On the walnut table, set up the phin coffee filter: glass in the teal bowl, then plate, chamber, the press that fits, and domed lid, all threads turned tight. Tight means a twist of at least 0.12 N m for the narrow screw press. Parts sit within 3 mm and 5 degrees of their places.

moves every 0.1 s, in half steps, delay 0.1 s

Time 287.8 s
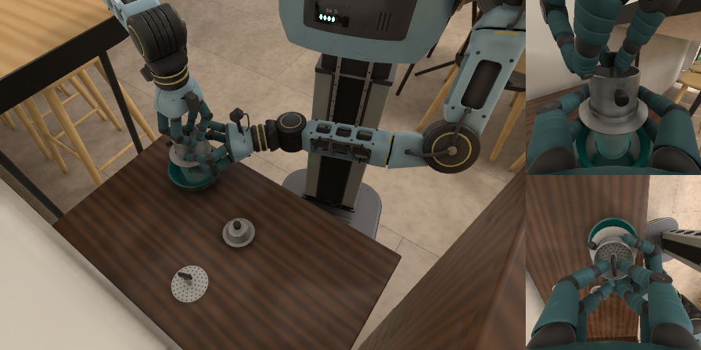C553 R458624371500600500557500582014t519485631i519516631m481511631r481489630e420562437 L455641374401507487487500599052t519534631i519466631m481462631r481538631e581625358

R504498526498344500500i500503500r500494500
R500498526500344500500m500503500
R493498525500342500500r500498501
R489498522500342502500
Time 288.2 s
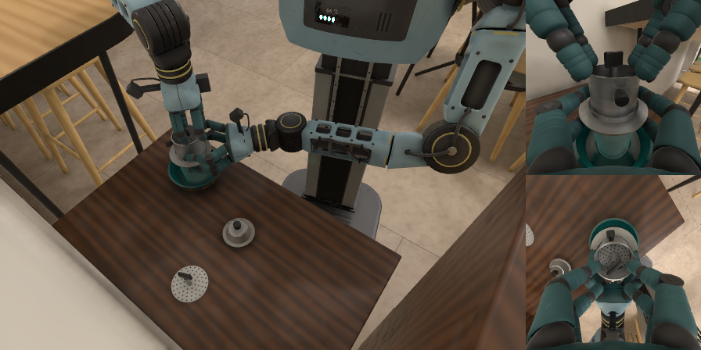C553 R458624375501600500474500596032t519476631i519524631m481524631r481477630e420563441 L455641374401507487487500599052t519534631i519466631m481462631r481538631e581625358

R484498518498342500500
R482498513500344500500
R479500509500344500500t500504500i500496500m500496500r500505500
R478500503500344500500e504500514
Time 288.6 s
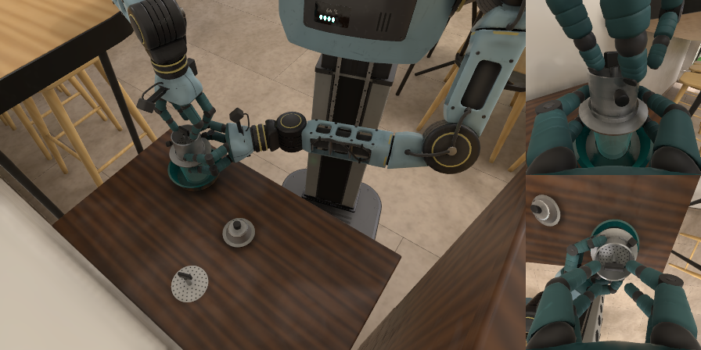C553 R456624378500600500409500541032t519476631i519524631m481524631r481476631e420565445 L455641374401507487487500599052t519534631i519466631m481462631r481538631e581625358

R480500499500350500500t500504500i500496500m500496500r500506499
R488498498498392500500t500504500i500496500m500496500r500505499
R496498501500438500500t500504500i500496500m500496500r500505500
Rt500504500i500496500m500496500
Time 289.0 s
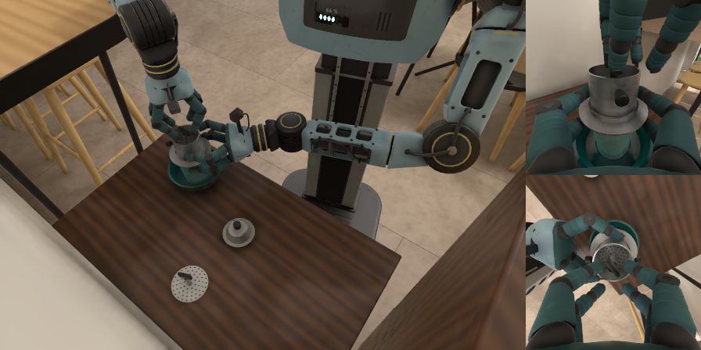C553 R452624378501600500408501462023t519481631i519520631m481520631r481481631e420565447 L455641374401507487487500599052t519534631i519466631m481462631r481538631e581625358

R502498502500492502500t500504500i500496500m500496500r500504500
Rt500504500i500496500m500496500r500505500
Rt500504500i500496500m500496500r500505500
Rt500504500i500496500m500496500r500504500
